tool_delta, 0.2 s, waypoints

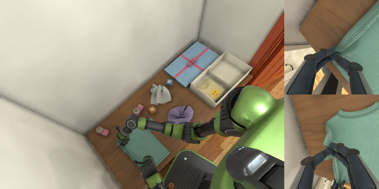R -307 1170 210, -23 95 -21, 71 31 64, 0, tips 0 -6 144, 12 4 146, -12 4 147. L -164 1208 43, -27 92 -28, 11 32 94, 0, tips 0 5 144, 12 -3 147, -12 -4 146. Base. Camera 1257, -13 89 43, 99 15 0

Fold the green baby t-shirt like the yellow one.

R500530498511500500500t500521487i500482490m500481490 L493508498509507504500t500480488i500519490m500517492 B500500500
